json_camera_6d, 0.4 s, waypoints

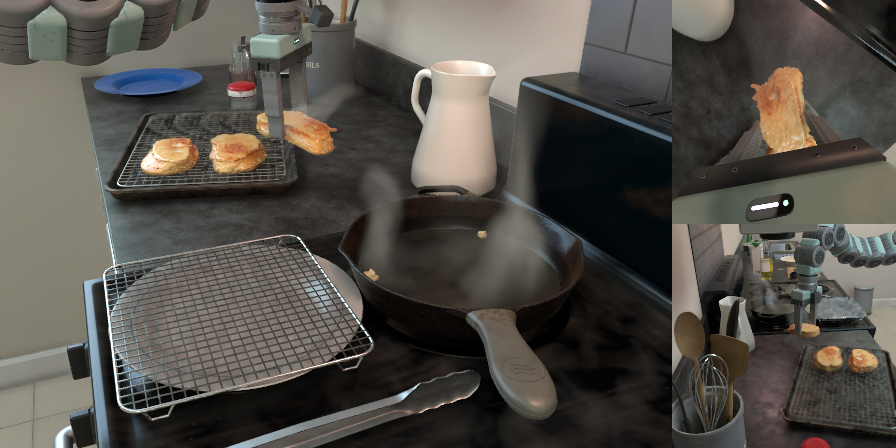R -76 -166 1026, 4 87 49, -40 47 -79, 70. Base. Camera 431, -1 -89 -45
{"arm": {"position": [-0.076, -0.166, 1.026], "rotation": [0.918, 0.164, -0.362, -0.395, 0.466, -0.792], "gripper": 0.070}, "base": [0.000, 0.000, 0.000]}

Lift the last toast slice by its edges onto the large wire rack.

{"arm": {"position": [-0.151, -0.196, 1.089], "rotation": [0.965, 0.106, -0.240, -0.261, 0.487, -0.834], "gripper": 0.070}, "base": [0.000, 0.000, 0.000]}
